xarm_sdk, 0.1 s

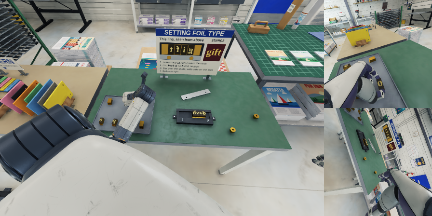R 469 -340 209, 41 -12 -91, 48 87 10, 96, tips 15 -12 123, 21 106 124, 4 106 125, -13 107 122, -28 104 102. L 405 480 54, 38 25 -89, 54 -84 0, 17, tips 15 -23 124, 15 -67 125, 7 -44 68, -10 -40 60, -21 -39 55. Base. Head 37 54. Camera 109 45 649, 47 36 -81, 60 -80 0
right.set_servo_cartesian([469.2, -339.6, 208.7, 173.6, 24.2, 148.7])
right.set_gripper_position(850)
right.move_thumb(15.0, -12.1, 123.1)
right.move_index(21.1, 105.7, 124.2)
right.move_middle(4.0, 106.3, 125.3)
right.move_ring(-12.5, 106.7, 121.6)
right.move_little(-28.1, 104.4, 102.2)
left.set_servo_cartesian([404.6, 479.6, 54.4, -179.9, -27.1, 32.6])
left.set_gripper_position(152)
left.move_thumb(14.7, -23.4, 124.1)
left.move_index(15.0, -67.0, 125.2)
left.move_middle(6.7, -44.2, 67.5)
left.move_ring(-9.6, -40.0, 60.5)
left.move_little(-20.6, -39.2, 54.8)
base.move(0.0, 0.0, 0.0)
head.move(37.0, 53.8)

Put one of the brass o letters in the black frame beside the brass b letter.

right.set_servo_cartesian([469.0, -339.9, 208.7, 173.6, 24.2, 148.7])
right.move_thumb(14.9, -12.0, 123.1)
right.move_index(21.1, 105.6, 124.2)
left.set_servo_cartesian([420.6, 441.5, 80.4, -179.9, -27.1, 24.6])
left.set_gripper_position(23)
left.move_thumb(16.0, -39.6, 120.3)
left.move_index(17.3, -51.2, 120.9)
left.move_middle(6.7, -44.2, 64.5)
left.move_ring(-9.6, -41.0, 57.5)
left.move_little(-20.6, -39.2, 52.8)
head.move(37.1, 53.6)
